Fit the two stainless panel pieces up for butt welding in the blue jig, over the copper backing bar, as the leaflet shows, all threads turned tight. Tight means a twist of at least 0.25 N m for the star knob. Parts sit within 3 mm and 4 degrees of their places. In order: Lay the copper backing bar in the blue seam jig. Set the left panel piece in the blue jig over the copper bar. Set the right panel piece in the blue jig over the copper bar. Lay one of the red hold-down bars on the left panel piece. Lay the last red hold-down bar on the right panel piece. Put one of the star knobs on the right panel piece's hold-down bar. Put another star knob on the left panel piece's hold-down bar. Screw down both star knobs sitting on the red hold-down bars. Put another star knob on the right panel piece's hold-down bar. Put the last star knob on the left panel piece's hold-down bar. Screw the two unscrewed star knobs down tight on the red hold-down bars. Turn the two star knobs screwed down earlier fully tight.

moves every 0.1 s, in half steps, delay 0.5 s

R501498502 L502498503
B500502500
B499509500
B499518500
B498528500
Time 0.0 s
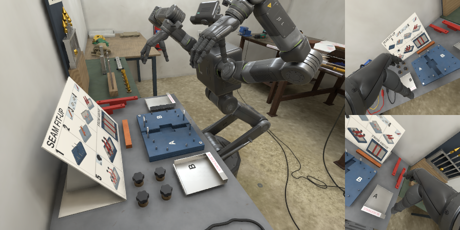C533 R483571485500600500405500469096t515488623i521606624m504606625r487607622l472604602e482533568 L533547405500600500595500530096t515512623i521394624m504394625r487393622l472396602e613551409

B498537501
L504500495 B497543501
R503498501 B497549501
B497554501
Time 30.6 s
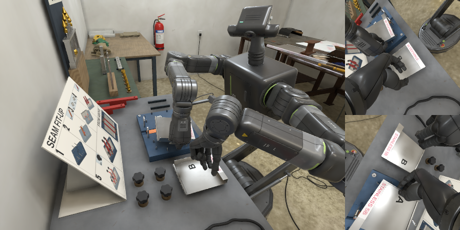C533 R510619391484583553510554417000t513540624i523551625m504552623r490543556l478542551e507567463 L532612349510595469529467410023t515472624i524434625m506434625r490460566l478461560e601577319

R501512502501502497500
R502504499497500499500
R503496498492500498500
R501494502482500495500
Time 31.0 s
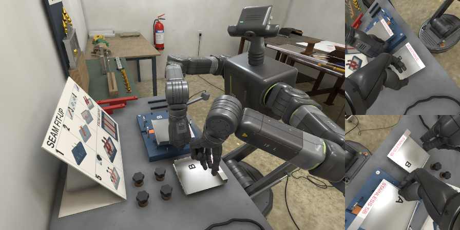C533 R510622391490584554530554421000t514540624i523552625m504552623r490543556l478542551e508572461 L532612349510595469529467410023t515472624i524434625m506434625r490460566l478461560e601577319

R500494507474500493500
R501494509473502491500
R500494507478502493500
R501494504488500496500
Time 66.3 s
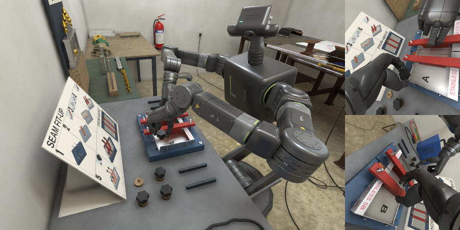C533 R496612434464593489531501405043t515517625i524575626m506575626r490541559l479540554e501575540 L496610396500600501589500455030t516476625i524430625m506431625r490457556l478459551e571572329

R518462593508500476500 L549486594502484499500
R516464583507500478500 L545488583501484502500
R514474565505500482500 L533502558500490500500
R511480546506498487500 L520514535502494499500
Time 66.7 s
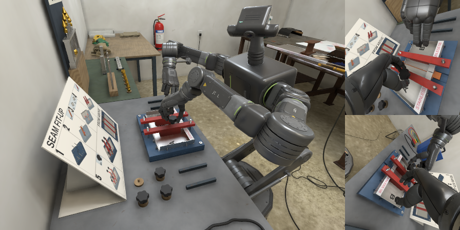C533 R500603454480598493531500405047t515516624i524577626m506577625r490540565l479539559e510573555 L506607417500600502594500466030t516476625i524430625m506431625r490457556l478459551e561565337

R507488522 L511514514
hold
hold
L502496499
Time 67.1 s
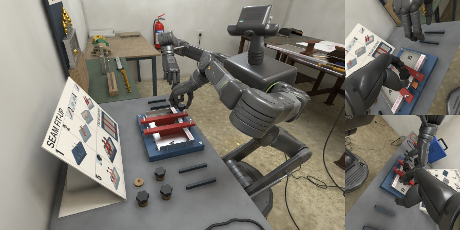C533 R504595473496600498531499405047t515516624i524577626m506577625r490540566l479539560e519574565 L516605436499600502597501477030t516476625i524430625m506431625r490457556l478459551e550558351

hold
hold
hold
hold
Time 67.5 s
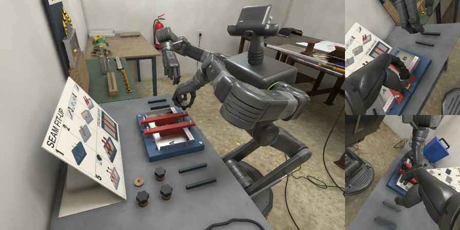C533 R505593477500600500532500405047t515516624i524577626m506577625r490540566l479539560e520574566 L517608439500600503598500479030t516476625i524430625m506431625r490457556l478459551e548558353

R503498498 L502498496
R502498496 L503500493t500486496m500505499
hold
L503498498
Lt501485496i499509498m500506498
Lt501484496m500507498
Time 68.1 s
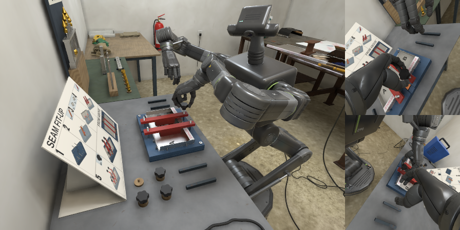C533 R505594477500600500532500405047t515516624i524577626m506577625r490540566l479539560e520574566 L517608439500600503598500479030t516476625i524430625m506431625r490457556l478459551e548558353

L502498499499498503500t502483496i498510498
L502502499496498505500
L504506499494500506500
L504510499t501488497i499508498m500505499
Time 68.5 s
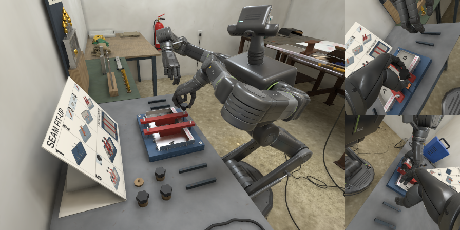C533 R505594477500600500532500405047t515516624i524577626m506577625r490540566l479539560e519574565 L517608439500600503598500479030t515476624i524430625m506430625r490457556l478459551e548558352

L503512498t501489498i499507498m500504499
R503498498 L503516498
L502514499500514500500t501490498i499506499m500503499
L500508500499550498500t501491498e519526464
L501502497498582497500t500490498i500506499e536524448
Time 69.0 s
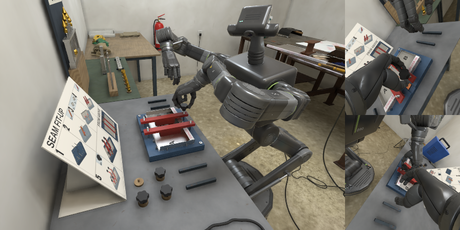C533 R505594477500600500532500405047t515516624i524577626m506577625r490540566l479539560e519574565 L517609439497600500598503479030t515476624i523430626m506431625r490457556l478459551e548558354

L499502498499592496500t500489498
L499502498501592497500t500488497i500507498m500504499
L500500500501592497500
L500500500500590500500e486568500
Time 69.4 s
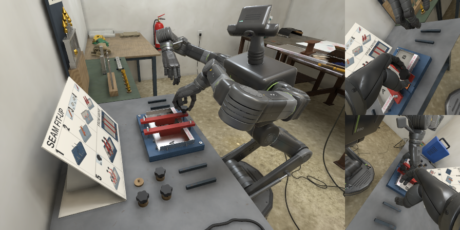C533 R505594477500600500532500405047t515516624i524577626m506577625r490540566l479539560e519574565 L517612439497600500596503471031t516476624i523430625m506431625r490457556l478459551e549561350

L500500500500586500500t499487497i499508499e472580516
L500500500502556499500t499486497
Lt499485497m500504499
L503498501t499486497
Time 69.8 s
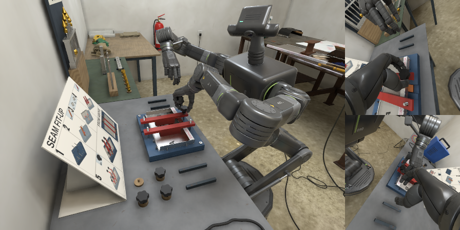C533 R505594477500600500532500405047t515516624i524577626m506577625r490540566l479539560e519574565 L517612439500600499559500419030t516476624i524430625m506431625r490457556l478459551e553569343

L503498501501502502500t499487497
L502500499t499488497i499507498m500503499
L502500499500500500500t499489498i499506499
Lt499492499i499504499m500502500
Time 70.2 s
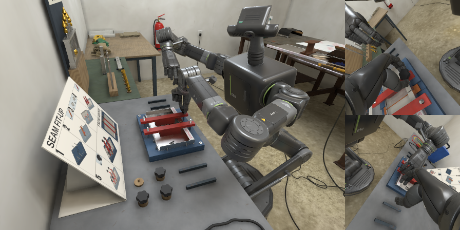C533 R505594477500600500532500405047t515516624i524577626m506577625r490540566l479539560e519574565 L517612439500600500515500401030t516476624i524430626m506431625r490457556l478459551e549579346

L502500499500502500500t500497500i500502500m500501500
L502500499500504500500t500501500i500499500m500499500
Li500499500
L502496499t500499500i500501500m500500499
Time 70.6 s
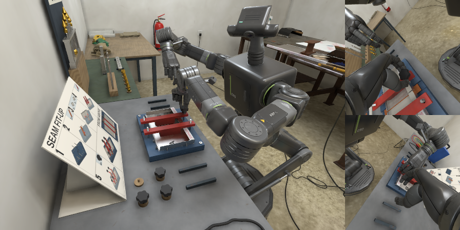C533 R505594477500600500532500405047t515516624i524577626m506577625r490540566l479539560e519574565 L517612439500600500514500401030t516476624i524431625m506431625r490457556l478459551e549579345

L501472494500496500500t500500499i500499500m500499500
L498450487500488500500t500503500i500496500m500496500
L492454465500476500500t500509499i500490499m500490500r500500503l500501503
L488476445500468500500t500507500i500492499r500503506
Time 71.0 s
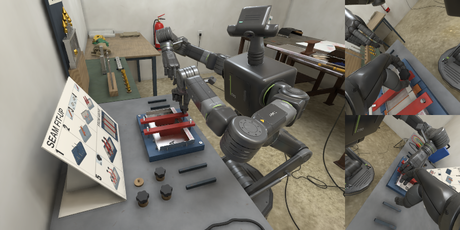C533 R505594477500600500532500405047t515516624i524577626m506577625r490540566l479539560e519574565 L517612439500600500512500401033t516478625i524429626m506430625r490457556l478459551e549580346

L485490436500464500500i500496500m500495500r500501504l501503504
L482494433500462500500r500502505l501501504
L481496434500460500500t499501500r500501505l501501504
L484498434500462500500r500502503e548490464
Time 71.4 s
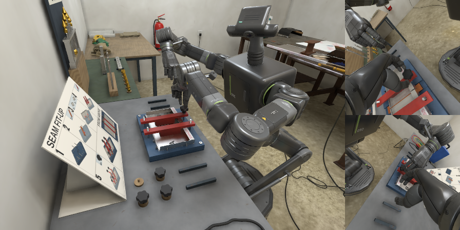C533 R505594477500600500532500405047t515516624i524577626m506577625r490540566l479539560e519574565 L516605436500600500521500402041t516481624i524425626m506426625r490457557l478459552e551576344

L482498433498462501500r500500502l500500502
L481498431498460501500r500500501
L481498434500462500500l500500501
L481498434500462500500
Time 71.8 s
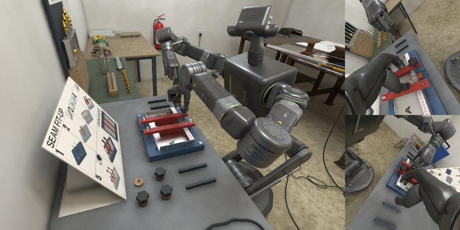C533 R505594477500600500532500405047t515516624i524577626m506577625r490540566l479539560e519574565 L512604422500600500547500412050t515486624i524421626m506421625r490460564l479461557e560575336

L482498433500462500500
L482498433498462501500
L484498434498462501500
L482498435498462501500
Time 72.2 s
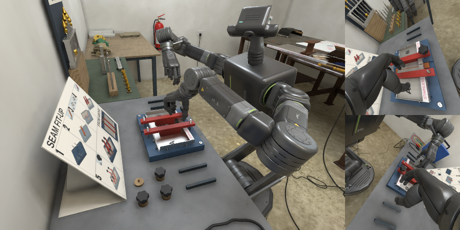C533 R505594477500600500532500405047t515516624i524577626m506577625r490540566l479539560e519574565 L508604408500600500570500428050t515486624i524421626m506421625r490460566l478461559e570574330

L482500435500462500500
L481502434500460500500
L483506437498460501500e519496492
L482508440498462501500e517494494
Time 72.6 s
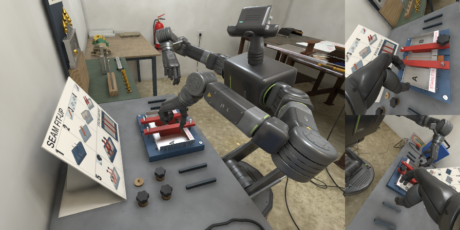C533 R505594477500600500532500405047t515516624i524577626m506577625r490540566l479539560e519574565 L503604394500600500587500451050t515486624i524421626m506421625r490460566l478461559e577574326

L485512443500464500500
L485520443500462500500
L488530448498462501500
L487536451498462501500
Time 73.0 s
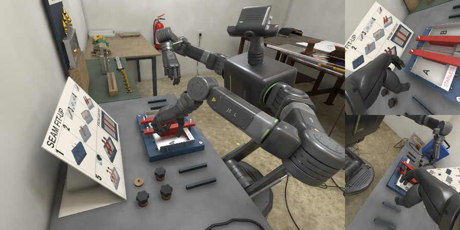C533 R505594477500600500532500405047t515516624i524577626m506577625r490540566l479539560e519574565 L499605380500600500597500477050t515486624i524421626m506421625r490460566l478461559e581574324

L488540460498464501500
L490544466500468500500
L495542477501478502500
L497538485500486500500
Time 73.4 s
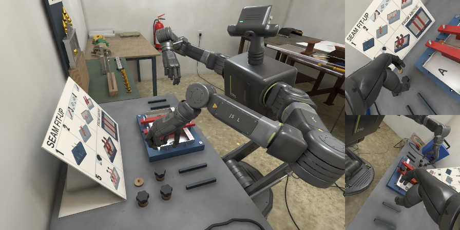C533 R505594477500600500532500405047t515516624i524577626m506577625r490540566l479539560e519574565 L496609368500600500600500505050t515486624i524421626m506421625r490460566l478461559e583575323

L500522493
L502506499498498501500
L501498502
hold
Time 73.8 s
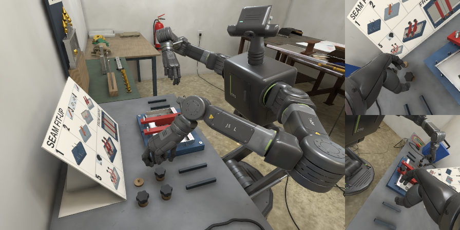C533 R505594477500600500532500405047t515516624i524577626m506577625r490540566l479539560e519574565 L493619361500600500596500527050t515486624i524421626m506421625r490460566l478461559e583578323

hold
hold
hold
hold
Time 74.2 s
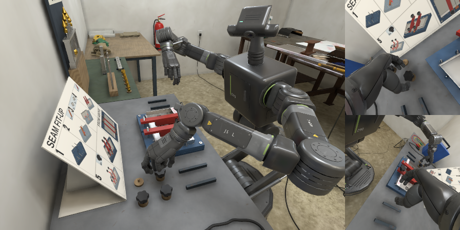C533 R505594477500600500532500405047t515516624i524577626m506577625r490540566l479539560e519574565 L493622360500600500595501530050t515486624i524421626m506421625r490460566l478461559e583579323

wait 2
L502510503
L502524503502500499500t500497500i500503500m500502500
L501528502t500492500i500509500m500508500
L502522499t500488500i500512500m500512500e498502501
L503512501t501492499i499503499m500503499
L503502501t500501500i500502500m500501500
Lt501494499i499506499m500504499
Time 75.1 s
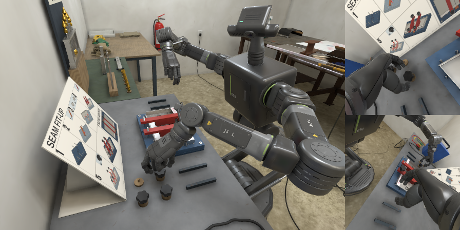C533 R505594477500600500532500405047t515516624i524577626m506577625r490540566l479539560e519574565 L493624360500600500595500530050t515486624i524421626m506421625r490460566l478461559e583580323

Lt501483496i499513497m500511497r500500498l501499498
Lt503470490i498517495m500515495r500500497
Lt503470490l501499497
R505498497t500498500i500502500m500502500 L501494502500498500500t503472491i498515496r500500497
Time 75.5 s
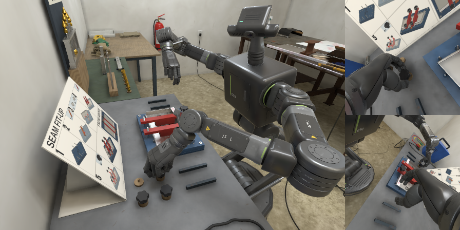C533 R505594477500600500532500405047t515516624i524577626m506577625r490540566l479539560e519574565 L493628360500600500595500530034t515477624i524429625m506428625r490460566l478461559e583581323

R511504476500496500500 L501478504500494500500t502476493i498513497m499511497r500500497l500500498
R518512450500490500500 L498460508500488500500t502484496i499509498m499508498l500500498
R526518426500482500500e452488445 L495458518500476500500t502486497i499508498m500507498r500500497l500500498
R530522411500478500500e444486429 L492464529500466500500t502488497i499507498m500506498l500499498
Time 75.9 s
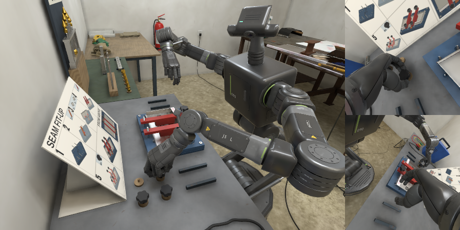C533 R505594477500600500532500405047t515516624i524577626m506577625r490540566l479539560e519574565 L493628360500600500595500530030t515476624i524432625m506431624r490460564l479460557e583581323

R532524406500478500500e442490418 L491472537500462500500r500499497l500499498
R532524406500480500500e446498416 L489476538498462501500t501486497l500499498
R530522411497480499500e453500413 L488478541497460499500t501487498r500499498l500499498
R526520423498482501500e463500421 L488480541499460498500t501486497i499508498r500499499
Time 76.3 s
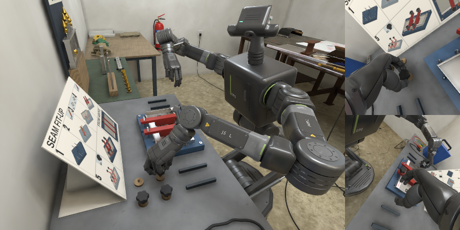C533 R508595470500600500536500407050t515514624i524579626m506579625r490540566l479539560e513573559 L493623361500600500593500536030t515476624i524432625m506431625r490460561l479460555e579578324

R521520444498486501500 L488480544500460500500
R515520464498492501500 L490482543500460500500i499507499r499499499e442482550
R509518485 L488482544500460500500t501487497r499499499e447466554
R503518498 L488482544500462500500r500499499e451450560
